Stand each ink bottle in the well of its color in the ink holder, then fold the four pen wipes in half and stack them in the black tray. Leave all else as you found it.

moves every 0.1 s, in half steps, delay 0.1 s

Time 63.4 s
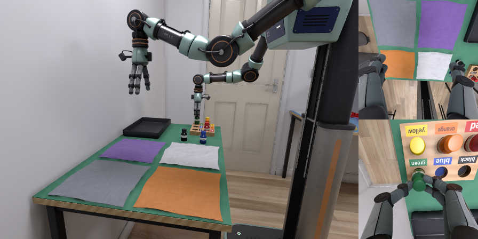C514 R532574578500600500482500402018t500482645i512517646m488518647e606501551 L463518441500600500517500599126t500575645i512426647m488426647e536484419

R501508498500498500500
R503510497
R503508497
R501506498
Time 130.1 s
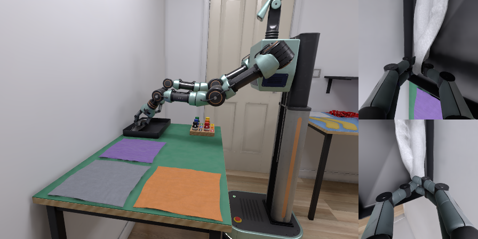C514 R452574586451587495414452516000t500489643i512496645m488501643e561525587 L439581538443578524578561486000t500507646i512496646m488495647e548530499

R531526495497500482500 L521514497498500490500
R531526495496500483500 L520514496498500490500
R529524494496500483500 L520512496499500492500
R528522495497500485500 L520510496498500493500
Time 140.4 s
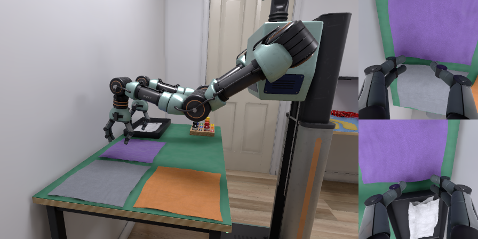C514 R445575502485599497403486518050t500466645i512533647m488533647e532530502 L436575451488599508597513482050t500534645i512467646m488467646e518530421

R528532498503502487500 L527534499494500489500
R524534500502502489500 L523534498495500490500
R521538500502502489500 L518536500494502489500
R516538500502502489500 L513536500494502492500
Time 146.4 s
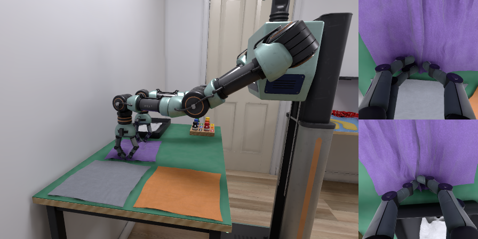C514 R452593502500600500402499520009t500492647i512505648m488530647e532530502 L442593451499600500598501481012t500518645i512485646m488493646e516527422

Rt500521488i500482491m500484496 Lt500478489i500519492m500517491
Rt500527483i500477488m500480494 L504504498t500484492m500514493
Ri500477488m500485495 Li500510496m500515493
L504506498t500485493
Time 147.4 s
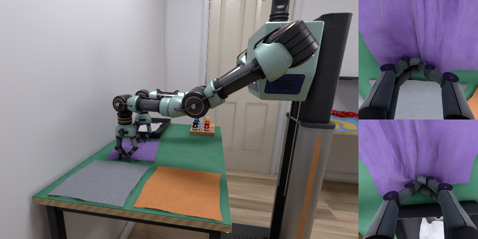C514 R452593502499600500402499520000t500496645i512505647m488511642e532530502 L442593451500600500598500481000t500508642i512496643m488497644e516527422

hold
R504508501 Lm500517492
Lt500483491
Li500510495
L505506497
hold
R504506501 L504508498
hold
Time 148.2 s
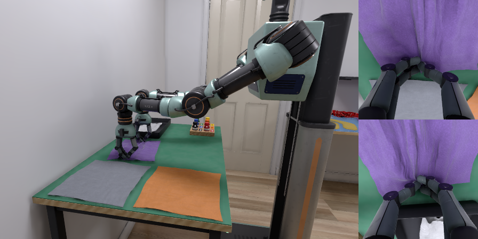C514 R452593502499600500402499520000t500497645i512505647m488511642e532530502 L442593451500600500598500481000t500508642i512496643m488497645e516528422

hold
R504508501
hold
L504506498
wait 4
Rt500520488i500479490m500499500 Lt500486493i500507497m500513494
Rt500501496i500498496m500507502 Lt500501499i500494501m500497499
Rt500479500i500517499m500517504 Lt500519503i500478503m500479502
Rt500476501i500520499m500520504 Lt500525503i500473503m500472502
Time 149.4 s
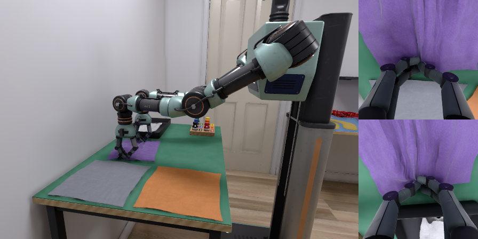C514 R452593502499600500402499520000t500496644i512506646m488514643e532530502 L442593451500600499598500481000t500508642i512493644m488496644e516527422

Rt500470502i500526501m500516503 Lt500527504i500472503m500469503
Rt500473501i500526501m500512502 L504508498t500524502i500476502m500472501
Rt500478500i500522500m500509502 Lt500520501i500481501m500477500
Rt500484499i500516499m500508501 Lt500516501i500485501m500482500
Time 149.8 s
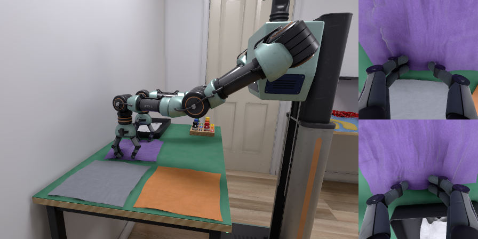C514 R453593502499600500402499520046t500467645i512531646m488529646e532530502 L442593451500600500598500481045t500532645i512470645m488470645e516527422

Rt500493500i500506500m500504501 L504508498t500505500i500492501m500492501
Rt500510500i500490500m500496500 L504506498t500494500i500503501m500505501
Rt500524497i500479498m500489498 L504504498t500484497i500511499m500514499
Rt500532493i500474496m500482496 Lt500476494i500519497m500521497
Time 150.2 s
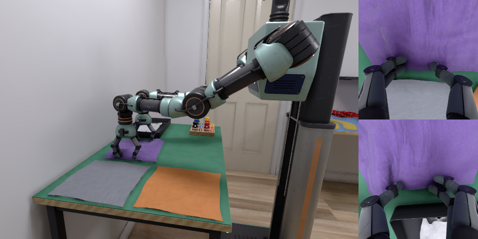C514 R453593502499600500402499520054t500461645i512536646m488528646e532530502 L442593451499600500598501481048t500532644i512469645m488465645e517528422

R502504501t500527493m500483495
R503500500t500513497m500488498 Lt500492499i500511499m500511499
R506498500t500501502i500497501m500495501 Lt500520505i500485503m500487503
R504498498t500495504i500500502m500500502 Li500479504m500482504
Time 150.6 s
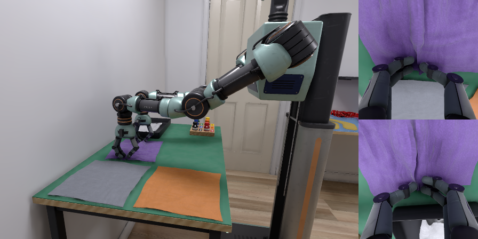C514 R452594502500600500402500520007t500490639i512515642m488512642e532530502 L442594451500600500598500481012t500512640i512484644m488482643e517528422

R503502500t500495504i500502503m500501502 L506502500t500517504i500477504m500480504
Rt500496503m500501502 Lt500510502i500481502m500483503
R500506500t500496502i500502502m500501502 Lt500507502i500484502m500486502
Rt500496502 L498506499m500487501
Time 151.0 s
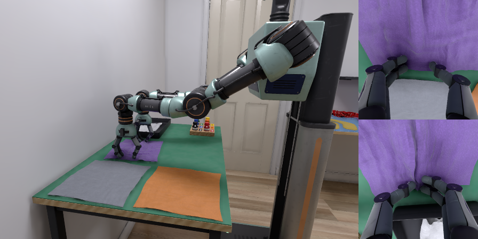C514 R453593502499600500402499520010t500486642i512515644m488512644e532530502 L443593451500600500598500481044t500531645i512470646m488470646e517528422

L498504499m500488501
R503506500t500496502 Lt500504500m500489501
Li500494501m500493501
Rm500503501 Li500496501m500495501
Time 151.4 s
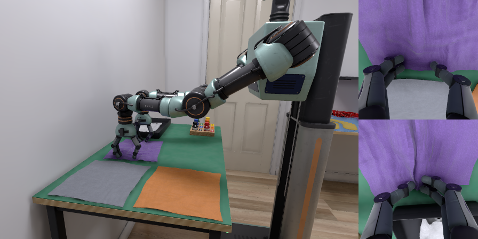C514 R452593502499600500402499520011t500485643i512514645m488511645e532530502 L443593451500600500598500481055t500535646i512463647m488463647e517528422

Rt500496502 Lt500498500m500496501
Lt500497500i500498500m500497501
Li500499500m500498501
R503504500 L501502498m500499501
R503498500i500503501 L503496500i500500501m500499501
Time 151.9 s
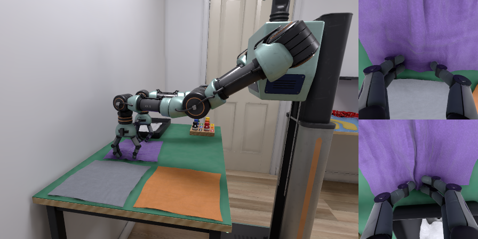C514 R452593502499600500402499520011t500485643i512515645m488512645e532530502 L443593451499600500598501481053t500534646i512464647m488464647e517528422

R503492500498500499500 L504492498i500501500m500500501
R506490500i500502501m500502501 L504488498i500504499m500501500
R504488501m500501501 L503486500i500504499
R504490498 L503488500i500504500m500503499
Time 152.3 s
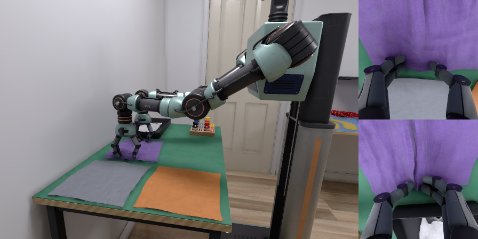C514 R452592502500600500402500520016t500482645i512517646m488514646e532530502 L443592451500600500598500481052t500534646i512464647m488464648e517529422

R503492500t500492501i500508501m500511501 Li500502500m500503499
Rt500486500i500514500m500517500 Lm500503499
Rt500487500m500516500
Lt500499500
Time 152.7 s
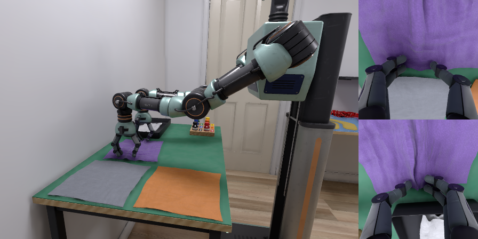C514 R452591502500600500402500520031t500475646i512523647m488522647e532530502 L443591451500600500598500481049t500534646i512468647m488467647e517528423

hold
hold
hold
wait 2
R503498500500498500500t500499500i500502500m500501500 L506496500t500508500i500492500m500492500
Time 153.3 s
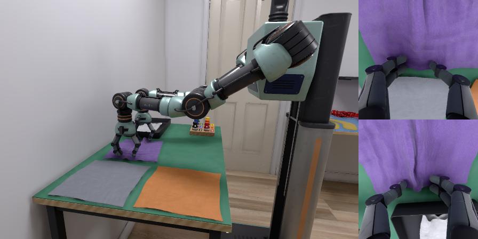C514 R452591502500600500402500520047t500467645i512531646m488532647e532530502 L443591451500600500598500481048t500533646i512468647m488468646e517528423

L508496499500498500500t500516500i500484500m500484500
R503496497500496500500 L510498501500496500500
R503496497500494500500t500499500 L511500499500494500500
R501498496500494500500 L513500500
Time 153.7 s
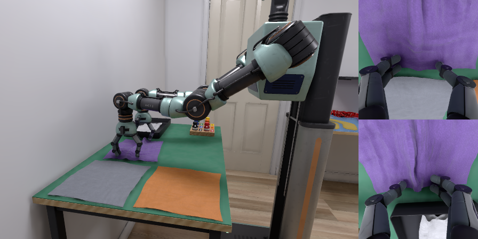C514 R452591502500600500402500518049t500467645i512533646m488532647e532530502 L443590451500600500598500482073t500545646i512456647m488456647e518529423

R501498496502494501500 L514500499500494500500
R502498494502494501500 L513498500502494501500
R502498494500494500500 L514498499502494501500
R501498496500494500500 L514498499500494500500
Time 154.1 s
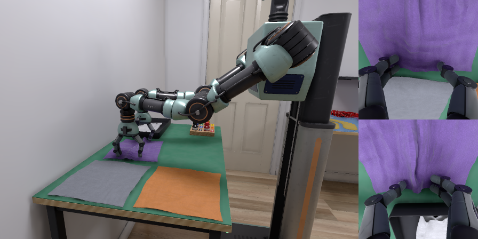C514 R452591501500600500401500513050t500466645i512533646m488533647e532530501 L446591451500600500599500487079t500549646i512452647m488452646e520532423

R501496496500494500500 L513498500
L510500501500496500500
R501496498500498500500 L507500501
hold
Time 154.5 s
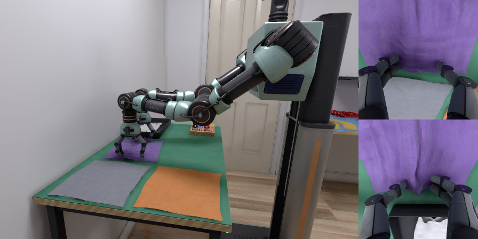C514 R452591500500600500400500510050t500466645i512533646m488533647e532530501 L448591451500600500599500490079t500549646i512452647m488452646e523534424

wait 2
R504500501 L504500498
R506506500 L504504498
R504508498 L503508500
R504508498 L501508498
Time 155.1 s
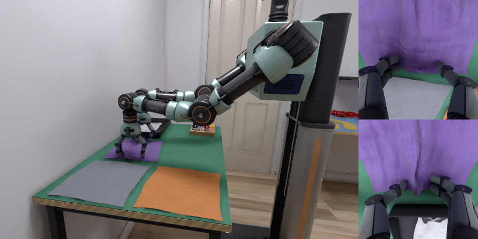C514 R452591500500600500400500510050t500466645i512533646m488533647e532530501 L448591451500600500599500490079t500549646i512452647m488452646e523535424

R503506500 L501506498
R503506500 L501506498
R503508500 Li500499500
R503506500500500500500
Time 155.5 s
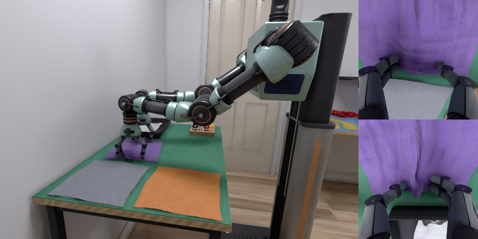C514 R452593500500600500400500510050t500466645i512533646m488532646e532529501 L448593451499600500599501490079t500549646i512453647m488453646e523534423

Rm500501501 Lt500501500
Rm500502501 Lm500499501
Ri500501501 Li500498500
Lm500498501
Rm500503501 Lt500501499
Li500499500m500497500
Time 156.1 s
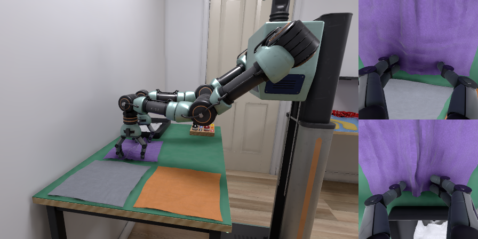C514 R452593500499600500400499510049t500466645i512532646m488532646e532530501 L448593451499600500599501490080t500550645i512451647m488453647e523534423

Ri500502501 Li500501500
hold
Rm500504501 Lt500499500m500497500
R504506501500500500500 L503506497500500500500m500496500
hold
R504506501500500500500i500503500
R503506500m500504501 Lt500500501
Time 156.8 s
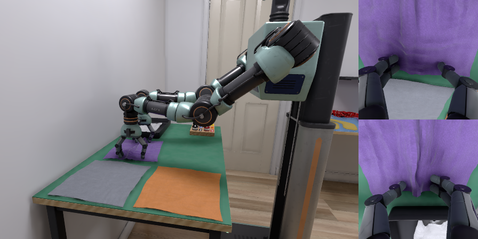C514 R452593500498600500400498510049t500466645i512532647m488532646e533531501 L448593451498600501599502490081t500550645i512451647m488452647e524535423

hold
hold
Rt500508500i500492500m500493500 Lt500491500i500508500m500508500
R503504500500500500500t500511500i500488500m500489500 Lt500488500i500512500m500512500
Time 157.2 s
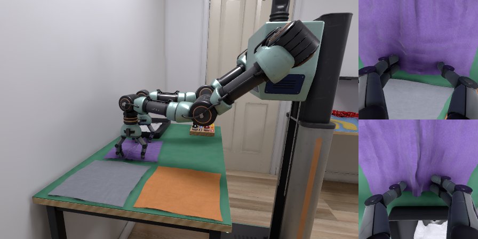C514 R452593500498600500401498510050t500466645i512534647m488532647e533531501 L448593451499600500599501490081t500549645i512452647m488452647e523535423

Ri500488500 Li500512500
Rt500509498i500493498m500491498 Lt500502500i500512500m500512500
R506506500t500518494i500487496m500482495 Li500511500m500512500
R506506500t500524489i500482493m500476492 L504506498i500505500m500512500
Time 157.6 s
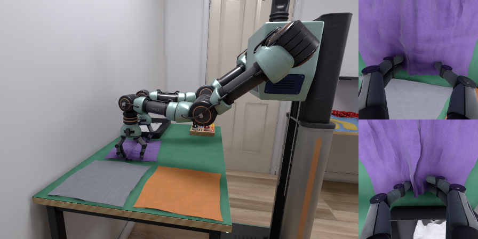C514 R452593500497600500401497510032t500476645i512523646m488528647e533531501 L448593451499600500599501490067t500545646i512463647m488458647e523535423

Rt500520492i500484495 Li500505500
R506502500t500509497i500491498m500488497 Lt500493500i500504499m500504499
Rt500500502i500498501m500497501 Lt500482498i500512497m500511498
R503502500t500497504i500501502m500499502 Lt500472495i500518495m500519496
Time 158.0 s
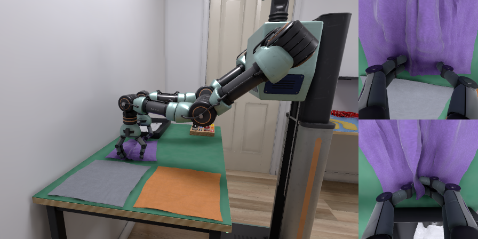C514 R452594500498600500400498510000t500495638i512510642m488510642e533531501 L447593451498600500599502490064t500547645i512469647m488464647e523535423

R503504500t500495504i500502502m500500502 Lt500470494i500519495m500521496
R503506500t500495504m500501502 Lt500475494i500518496m500520496
Ri500503502m500502502 Lt500487497i500512498
Rt500496502 Lt500498501i500506501m500507500
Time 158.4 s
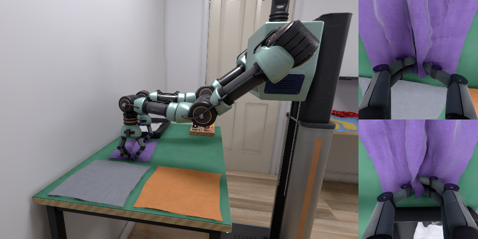C514 R452594500498600500401498510001t500492642i512509643m488509643e533531501 L448594451499600500599501490019t500520641i512486642m488480643e524535423

Rt500495502m500503502 Lt500504504i500501503m500501502
Ri500504502 Lt500506504m500499503
Rm500504502 Li500499502
Rt500495502 Lt500504502i500499502m500498502
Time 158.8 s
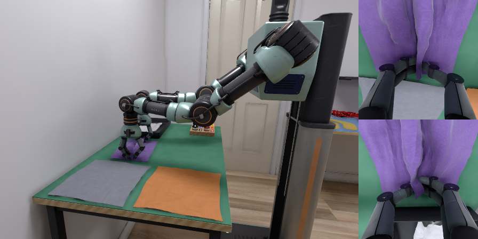C514 R452594500498600500401498510001t500491642i512510644m488509644e533531501 L448594451499600500599501490006t500515642i512494643m488489643e524535423

hold
Rt500496502i500503502m500503502 Lt500502501i500500501m500499501
Rt500503499i500498500m500497500 Lt500494498i500506498m500505499
Rt500511495i500491497m500491497 Lt500485494i500512495m500511496
Rt500518491i500486494m500486494 Lt500481492i500516493m500514494
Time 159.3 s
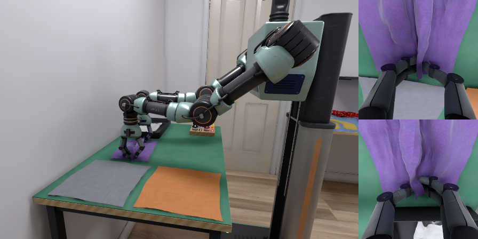C514 R452594500498600500401497510002t500490642i512509644m488509644e533531501 L448593451499600500599501490007t500517643i512495645m488490644e523535423

Lt500483493m500513495
Rt500516491m500487494 Li500515493
Rt500516491m500486494 Lt500483492m500511495
Li500516493m500512495
Li500516492
hold
Lt500482491i500517492m500512494
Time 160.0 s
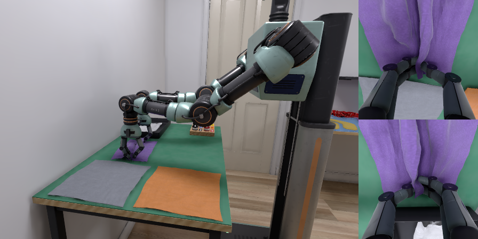C514 R452594500497600500401497510000t500494642i512508644m488508644e533531501 L448593451499600501599501490000t500512643i512497645m488496644e524535423

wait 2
R506502500 L502498501
R505498497498500499500 L503494503
R504490495 L503486503503500500500m500512494
R504480495497500500500i500487494 L503476503
R503470497496500502500 L502468501503500500500t500482491m500512494
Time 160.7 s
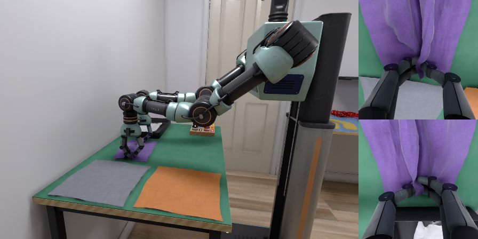C514 R452593499498600500401498510000t500494642i512507644m488507644e533531501 L448592452499600502599501490000t500511642i512498645m488497643e524535424

R504464498494500500500 L502464501504500501500
R502460501494500500500 L499460502506500502500i500517491
R499454502495502503500 L497456500507502501500
R499452502493504505500 L493452499506504502500
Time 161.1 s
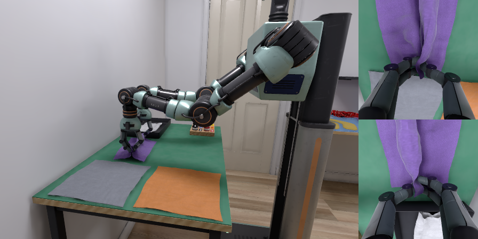C514 R452585499497600496401498510000t500494642i512507644m488507644e533532501 L448584452498600505599502490000t500511643i512498645m488497643e524535424

R499452502493504505500 L490452499507504504500
R499454502495502503500 L489454501507504504500
R496456502496502505500 L489456501506504505500
R493460502496504507500 L489460501503502505500
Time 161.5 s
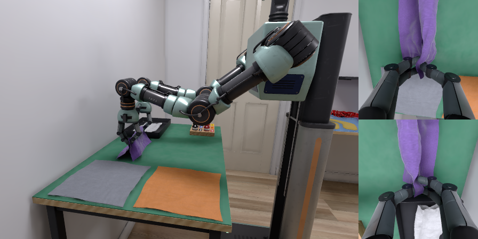C514 R451576499494599492401495512000t500494642i512507644m488507644e533532501 L445575452496599510599505487000t500511643i512498645m488497643e522534423

R493462502496504507500 L489464501503502505500
R492466503499502507500 L486466504503502508500
R489466504499500510500 L483466504505502510500
R485468503500502513500 L480468504504502511500
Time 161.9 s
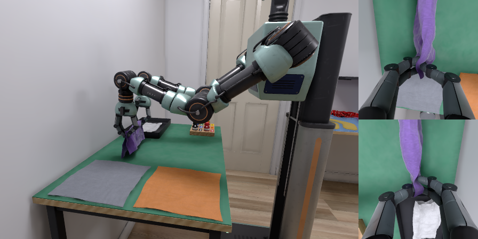C514 R449569500489599490402490515000t500494642i512507644m488507644e533531502 L442568453491599512598510486000t500511643i512498645m488497643e520532423

R480468504501502514500 L476468503504502514500
R478470504501502514500 L475472505505504515500
R476472506501502517500 L474472506504502517500
R475474507500502518500i500488495 L471474506506502518500
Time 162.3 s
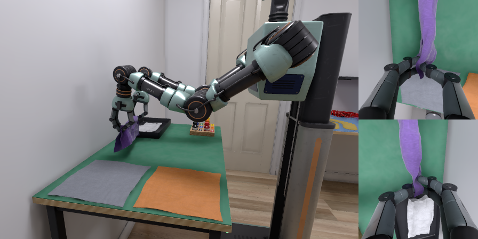C514 R444563501479597491403480516000t500494642i512507644m488507644e532530502 L436562454482597516597520484000t500511643i512498645m488497643e519531423

R475476507501500520500 L471476509506502518500
R476480506503500518500t500516491m500486494 L472480505504502517500
R479484503503500515500 L475484505503502515500
R480486504502502513500i500488494 L479488503503500515500
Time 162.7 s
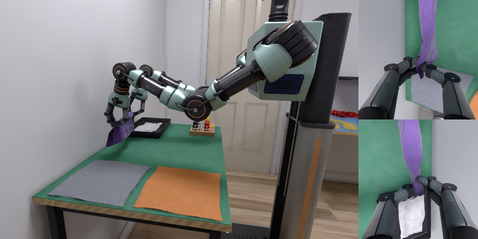C514 R438558502466594492407468516000t500494642i512506644m488507644e533531502 L429558456471594519593532484000t500511642i512498645m488497644e519530423

R483490504502502513500 L483490504502500513500
R489492504502500510500 L489492504502500510500
R493494502502500507500 L492492503502500507500
hold
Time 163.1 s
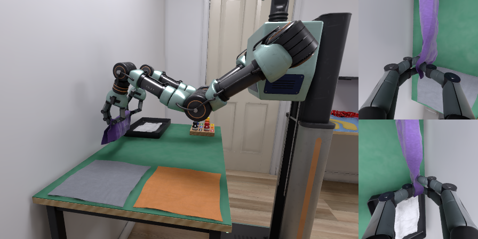C514 R434557503459591493409461516000t500494642i512506644m488507644e533531502 L426556456463591520590540484000t500511642i512498645m488497644e519530423

L500498500
hold
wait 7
B499496500
B497488500
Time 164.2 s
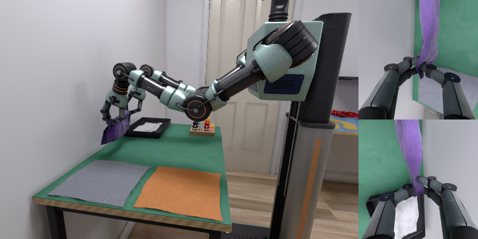C514 R434557503458591494410460516000t500494642i512506644m488507644e533531502 L425556457463590520590541484000t500511642i512498645m488497644e519530423

B495476500
B493465500
B491455500
B489446500
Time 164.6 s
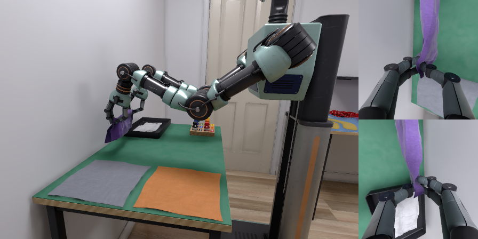C514 R437556510458591494410460516000t500494642i512506644m488507644e536531510 L428556464463590521590541485000t500511642i512498645m488497644e522530431

R503498503 B487440500
B486435500
B486434500
B485431500
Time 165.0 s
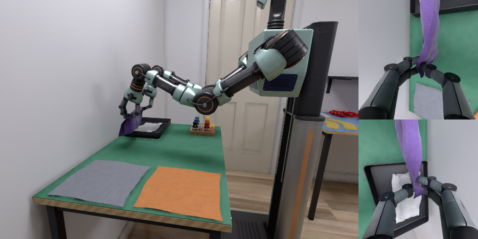C514 R446557534458591494410460516000t500494642i512506644m488507644e545531532 L437556487463590520590541484000t500511642i512498645m488497644e531530453

B486433500
B487437500
B488440500
B489448500
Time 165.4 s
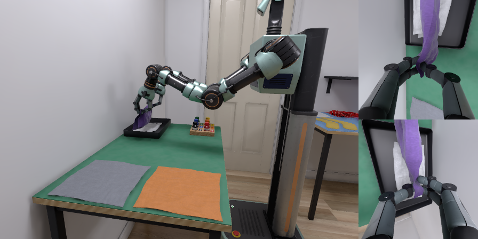C514 R457556561458591493410460516000t500494642i512506644m488507644e556531559 L448556514463590520590541484000t500511642i512498645m488497644e542530480

B490456500
B492466500
B495477500
B498489500
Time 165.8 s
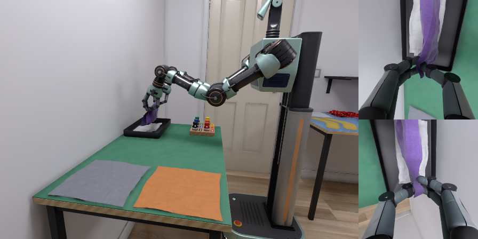C514 R464557579458591493410460516000t500494642i512506644m488507644e563531577 L456556533462591520590541484000t500511642i512498645m488497644e549530498

hold
hold
hold
hold
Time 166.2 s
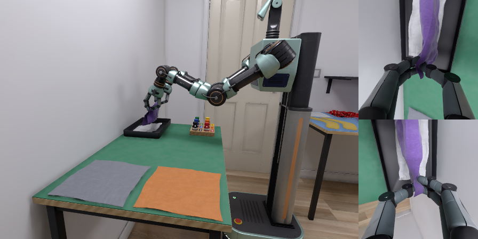C514 R465557581458591494410460516000t500494642i512506644m488507644e564531580 L456556534463591520590541485000t500511642i512498645m488497644e550530501

hold
hold
hold
hold
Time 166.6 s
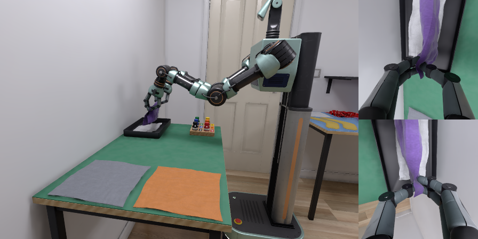C514 R465557581458591494410460516000t500494642i512506644m488507644e564531580 L456556535463590520590541484000t500511642i512498645m488497644e550530501

hold
hold
hold
R499498502500500503500 L497498500500500503500
R492498503500500506500 L493498502500500506500
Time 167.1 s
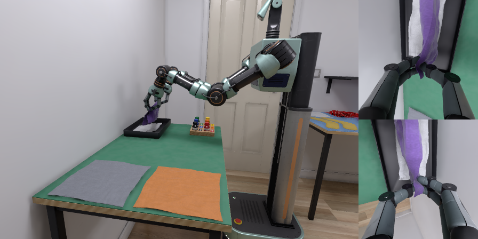C514 R465557581458591494410460516000t500494642i512506644m488507644e564531580 L456556535462590520590541485000t500511642i512498645m488497644e550530501

R485500505502500510500 L485500505502500510500
R478500507502500513500 L479502506504500511500
R471504509503500515500 L472504508504500514500
R467504511504500517500 L468506507504500517500
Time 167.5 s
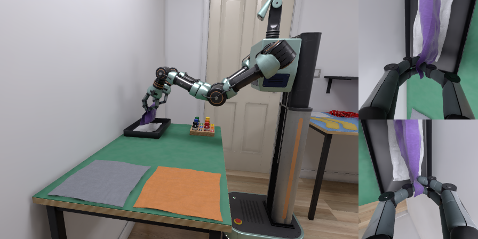C514 R461557583452588495413453516000t500494642i512506644m488507644e564531581 L452557536457587522587547485000t500511642i512498645m488497644e550530501

R467508511504498517500 L467508508503500518500
R465508510503498518500 L467510508503500518500
R467510508503500518500 L468510507503500518500
R468512507503502518500 L468512504504500517500
